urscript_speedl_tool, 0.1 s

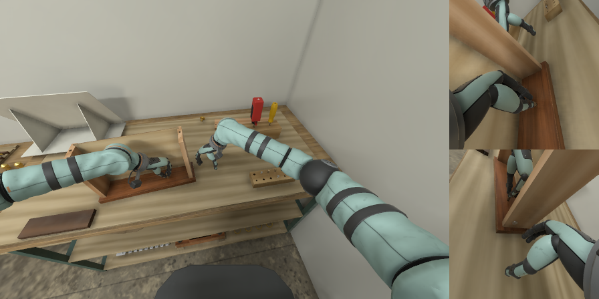R -70 509 394, 5 98 -19, -89 13 44, 62, tips 12 2 105, 18 76 105, 4 77 105. L -232 519 354, 2 100 3, -71 3 -71, 0, tips 13 -34 105, 18 -46 106, 3 -45 106. Base. Head 0 42. Camera 580, 0 73 69, 100 0 0

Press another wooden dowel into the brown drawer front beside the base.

speedl(in_tool([0.000, 0.000, 0.000, 0.00, 0.00, 0.00]), a=5) # right
rq_move(60) # right
set_thumb([0.000, 0.000, 0.000]) # right
set_index([0.000, 0.000, 0.000]) # right
set_middle([0.000, 0.000, 0.000]) # right
speedl(in_tool([0.000, 0.000, 0.012, 0.00, 0.00, 0.00]), a=5) # left
rq_move(255) # left
set_thumb([0.000, 0.000, 0.000]) # left
set_index([0.000, 0.000, 0.000]) # left
set_middle([0.000, 0.000, 0.000]) # left
set_base([0.000, 0.000, 0.00])
set_head([0.00, 0.00])
